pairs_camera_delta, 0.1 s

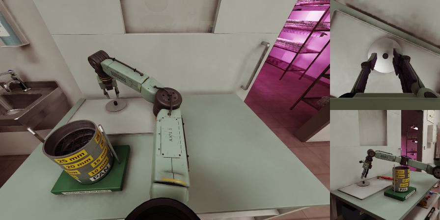R -324 -93 725, -16 50 85, 89 -29 34, 42. Base. Head -3 40. Camera 489, 0 -77 -64

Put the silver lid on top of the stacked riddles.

position x=+1 y=+16 z=+12 rotation rx=-0.5 ry=+0.1 rz=+0.7 | head pan=-0.1 tilt=+0.0
